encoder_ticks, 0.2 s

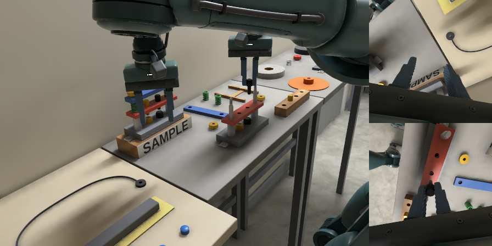R joints 103 18 -106 109 -81 76 -32, 377 -18 151, 0 0 -100, 87 49 0, 16. L joints 115 58 -123 110 -81 75 1, 430 289 152, 0 0 -100, 71 71 0, 51. Torso joints 442. Base. Camera -59 717 456, 61 -65 -45, -75 -66 -7
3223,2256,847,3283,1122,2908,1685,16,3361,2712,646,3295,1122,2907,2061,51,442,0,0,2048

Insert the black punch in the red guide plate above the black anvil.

3204,2247,826,3278,1096,2884,1690,0,3361,2713,646,3295,1122,2906,2061,51,442,0,0,2048
